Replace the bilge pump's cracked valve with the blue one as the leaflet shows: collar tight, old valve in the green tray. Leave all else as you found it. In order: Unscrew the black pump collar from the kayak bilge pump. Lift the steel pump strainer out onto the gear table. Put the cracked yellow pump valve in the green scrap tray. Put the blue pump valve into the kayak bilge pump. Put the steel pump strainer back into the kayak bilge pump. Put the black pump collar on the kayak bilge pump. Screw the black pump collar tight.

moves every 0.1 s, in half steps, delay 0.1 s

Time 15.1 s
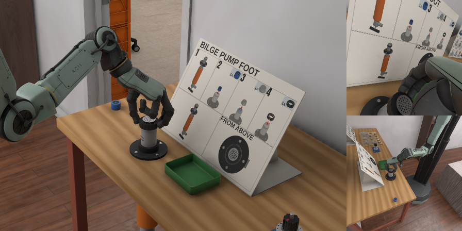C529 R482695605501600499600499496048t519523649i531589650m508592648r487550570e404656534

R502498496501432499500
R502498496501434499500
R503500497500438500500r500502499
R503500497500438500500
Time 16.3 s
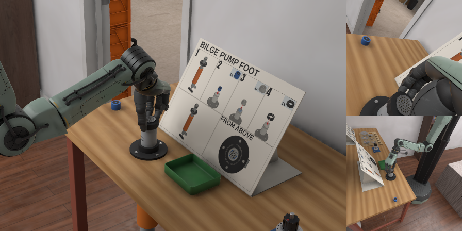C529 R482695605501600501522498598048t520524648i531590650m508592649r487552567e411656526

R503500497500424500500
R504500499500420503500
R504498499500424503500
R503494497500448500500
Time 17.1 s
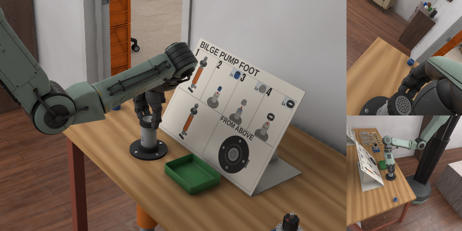C529 R483694604500600502453498588048t519525648i531590650m508593649r487552567e429649535

hold
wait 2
R499502501
hold
Rt503518497i498485497m500495499
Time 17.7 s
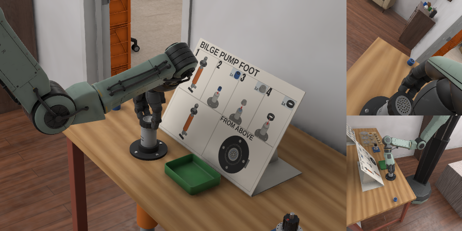C529 R483694604499600502453498588048t519525648i531590650m508593649r487552567e429649535

hold
hold
R500482500
R497466503500504500500
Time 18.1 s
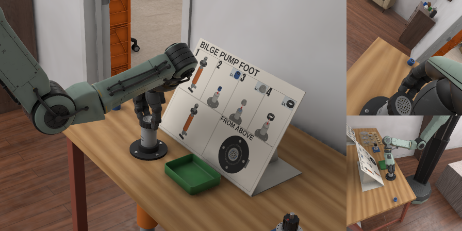C529 R483694604499600502453498588048t519524649i531590650m508592649r487552567e429649535

R479458513500514500500
R458462525499524501500
R436476539500530500500
R417494551500534500500
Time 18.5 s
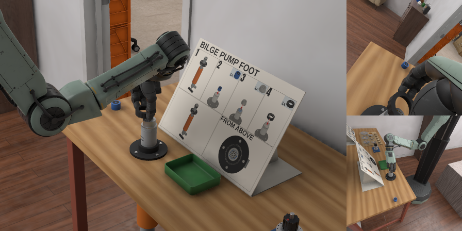C529 R477686608500600501466499594048t519524649i531590650m508592649r487552567e421652534

R414512551500536500500
R424528547500536500500t504519497
R444558534501534501500
R466582519503534500500
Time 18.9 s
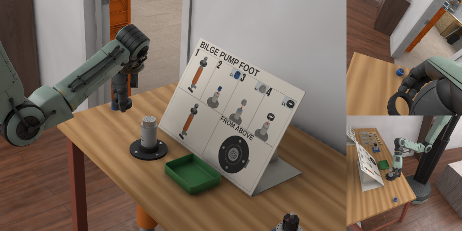C529 R459690619500600501492499600048t519524649i531590650m508592649r487552567e407656530

R485592508503530500500
R499586501501524499500
R501570499501518499500
R500554497501512499500
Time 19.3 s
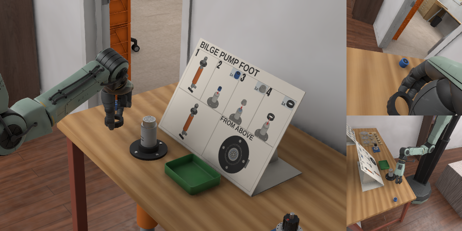C529 R456710621500600501515499599048t520524649i531590650m508592649r487552567e401658525

R501538499501506499500
R500526500t502514497i499489498m500497499
R500514500t501505500i500496500m500499500
R500508500t500499500i500501500m500501500
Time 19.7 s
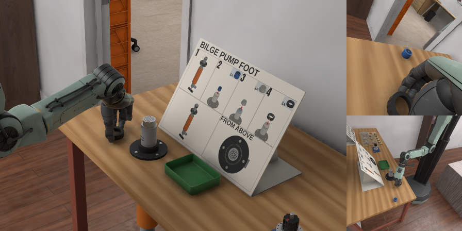C529 R456716621500600502517498598048t520524649i531590650m508592649r487552567e400658524

hold
Ri500501500m500501500
Rt500499500m500501500
Rt500497500i500503500m500503500
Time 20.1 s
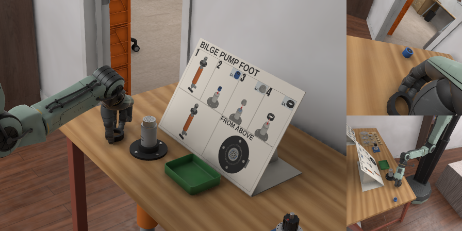C529 R456716621500600502517498598051t520523649i532592650m508594649r487552567e400658524

Rt500490500i499506500m500508501r500498503
Rt500489500i499506500r500497507
Rt499490500i499503500m500503501r500497508
Rt499494499r500498507
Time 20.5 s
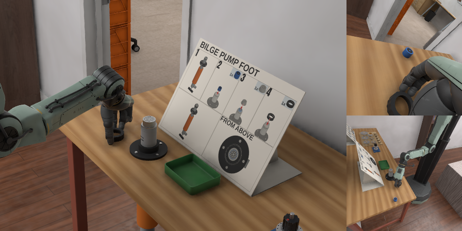C529 R456716621500600501517498599067t520513649i531598650m508601650r487549574e400658524

Ri500499500m500498500r500499505
R501498499m500498500
R501484499m500497500r500500502
R500464500t500503501
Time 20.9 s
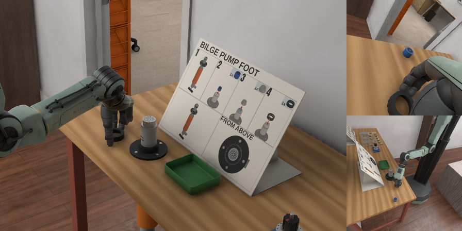C529 R457716621500600502517498599069t519510648i531598650m508599650r487548579e400658524

R500442500t500504501
R500424500
R504408499t500502500
R513402494500500500500i500499500m500498500
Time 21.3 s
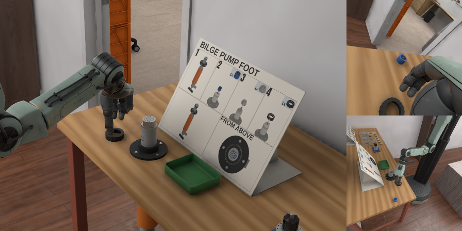C529 R457702621501600502517498598065t519514649i531598650m508597650r487548579e401658525

R538416479503500500500t500504500i500495500m500495500
R563440462t500505500m500495500
R580468452i500495500m500495500
R585490451t500504500i500495500m500495500
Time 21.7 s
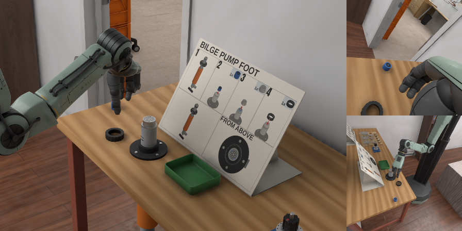C529 R469685613501600504517496598055t520518649i531593650m508592650r487548579e407657527

R574504457500500500500t500504500
R558510466t500504500
R535516479i500497499m500498499
R518516490t500502500i500499500m500501500
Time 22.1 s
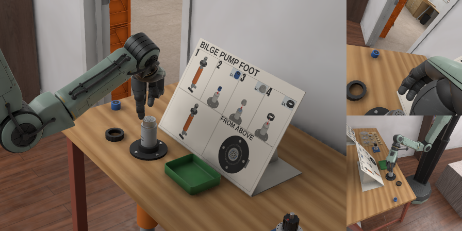C529 R481687606500600504517496598047t520522649i531589650m508588650r487548579e412656527

R507510496m500501500
R501504499i500501500
hold
hold
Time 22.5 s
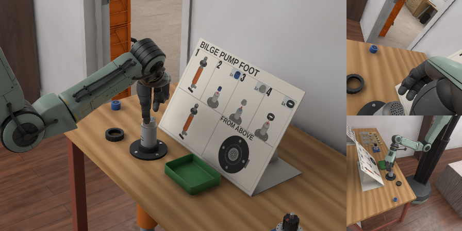C529 R483689605501600504517496598046t520524649i531588650m508589650r487548579e413656527

R499514501
R499526501t500502500i500498500m500498500
R500526500t500506500i500495500m500495500
R500520500
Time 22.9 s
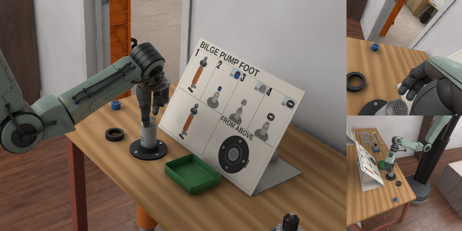C529 R483693605501600504517496598042t520526649i531586650m508587650r487548579e412656527

Rt500505500i500495500m500495500
R500502500t500505500i500495500m500495500
Rt500505500i500495500m500495500
Rt499500500i500495500m500495500
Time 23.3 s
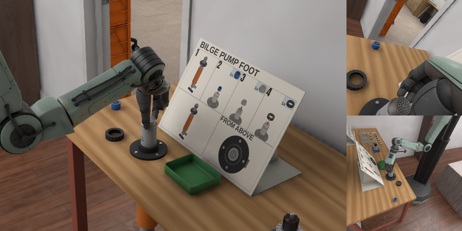C529 R483694605501600504517496598031t520531649i531581650m508581650r487548579e411656526

Rt500504499i500499500m500499500
Rt500509498i500498499m500498499r500501498
R500498500t501515497i499496499m500496498r500500496
R500486500i499494498
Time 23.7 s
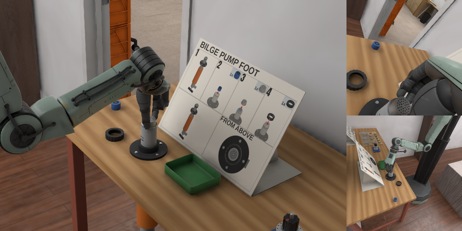C529 R483694605501600504517496598029t520532649i531580650m508581650r487549577e411656526

R498470504t501514496i499493498m500493497r500500497
R493458519r500500497
R485458540t501514497m500493498r500500497
R477474567r500501497
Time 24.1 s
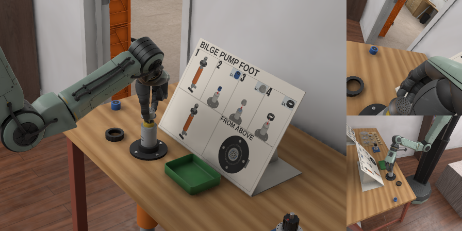C529 R481686609501600504517496598029t520532649i531580650m508580650r487548573e413655529

R468492588r500501497
R467498597
R467502597r500501497
R468516590
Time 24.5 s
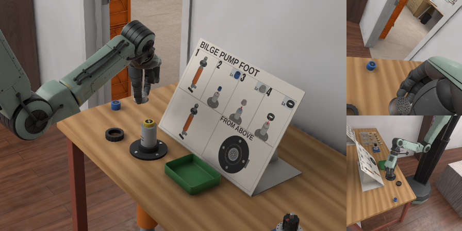C529 R473686632501600503517497598029t520532649i531580650m508580650r487550569e415653538

R470534581
R479560557r500502499
R488584532
R497588511
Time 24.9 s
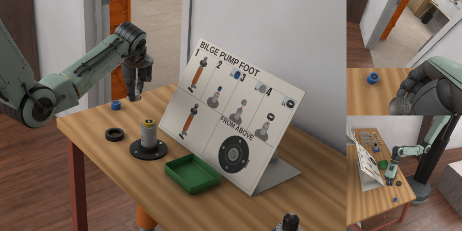C529 R469701643500600503517497598029t520532649i531580650m508580650r487552568e415651544

R500578500
R500562497
R500548497
R500532497
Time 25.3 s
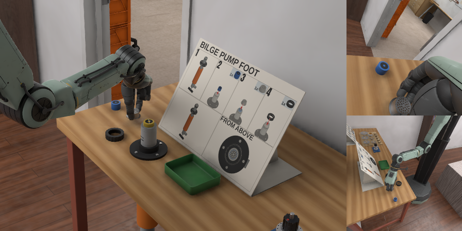C529 R469713643501600503517497598029t520532649i531580650m508580650r487552568e415651544

R500522497t501510498i499495499m500495498
R501514499t500504499i500498499m500498499
Rt500499500i500501500m500501500
hold
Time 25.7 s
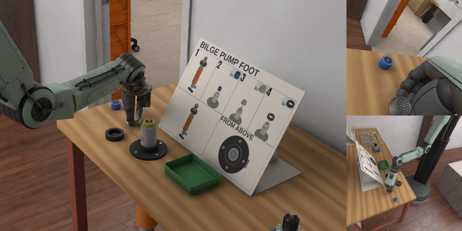C529 R470716643501600504517496598031t520531649i531580650m508581650r487552568e415651544

R500500500i500501500m500501500
Rt500499500i500501500m500501500
Rt500497500i500503500m500503500
Rt500493500i500506500m500507500r500498503
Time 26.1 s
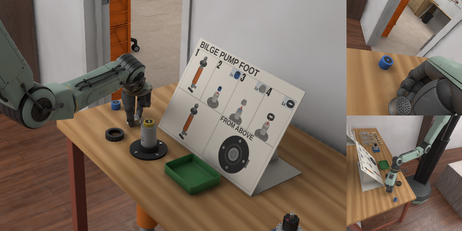C529 R470716643501600504517496598036t519528649i531583650m508584650r487552568e415651544

Ri500506500r500499506
Rr500499506
Rm500501500r500499507
Rr500498505
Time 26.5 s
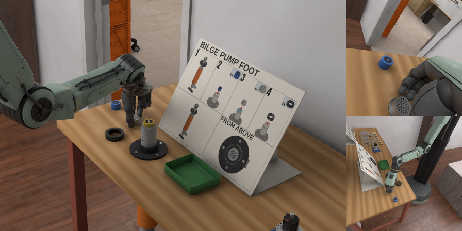C529 R470716643501600504517496598046t519523649i531588650m508589650r487550576e415651544

Rr500498504
R500498500r500499502
R500484500r500500502
R500466500t500501500r500500501
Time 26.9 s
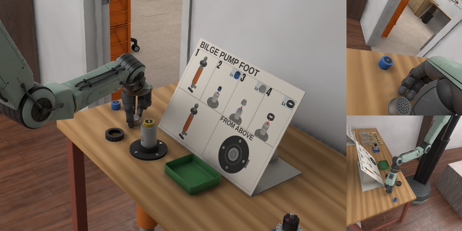C529 R470714643501600504517496598046t519523649i531588650m508589650r487548579e415651544

R500444500
R499426499
R500412494
R504406486t500503500i500499500m500498500
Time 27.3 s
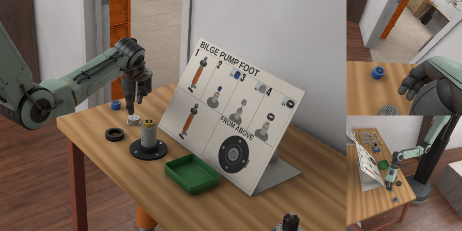C529 R470696642501600504517496598045t520524649i531588650m508589650r487548580e414651543

R515418460m500499499
R525442432t500506499i499498500m500497499r500500499
R532470412t500501500i500499500m500498500r500501500
R536490403t500502499m500500501r500500501
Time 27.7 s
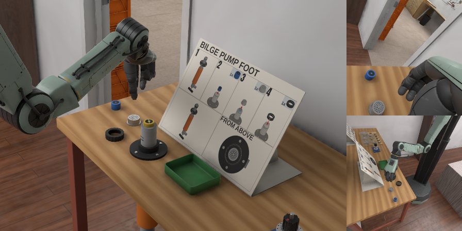C529 R474685629502600505517495598039t520529649i531587650m508586649r487549579e415653538

R535502401t500505499i500498500m500499500r500500499
R532504407499500501500t500499500i500501500m499500500r500499500
R528512424i500499500m500499500
R520520442i500499500m500499500r500500501
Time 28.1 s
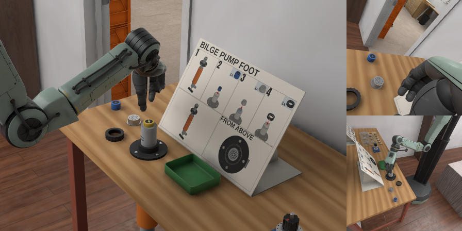C529 R481686610501600505517495598038t520529648i531586650m508586650r487548579e413655529

R510524467
R504524486
R502514496
hold
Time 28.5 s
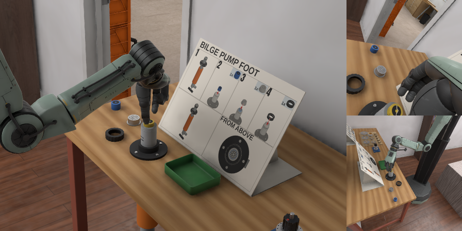C529 R482690605501600504517496598038t520528649i531585650m508585650r487548580e412656527

hold
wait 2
R501500501
hold
hold
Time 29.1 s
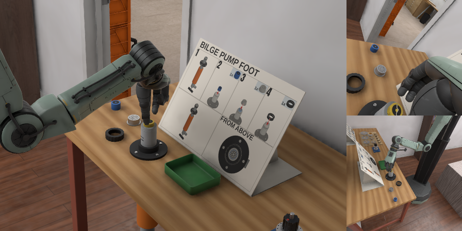C529 R483690605501600504517496598038t520528649i531585650m508585650r487548580e412656527

hold
R501512499
R500524500t500501500i500499500m500498500
R499526499t500505500i500496500m500495500
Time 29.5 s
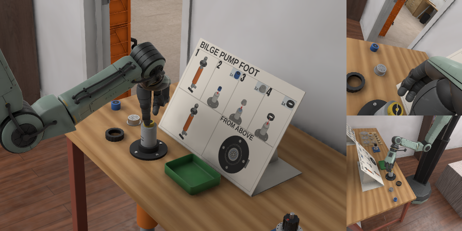C529 R483693605501600504517496598038t520528649i531585650m508585650r487548580e412656527

R499520499i500496500
R500510500t500504500i500496500m500495500
Rt500504500i500496500m500495500
Rt500504500i500496500m500501500
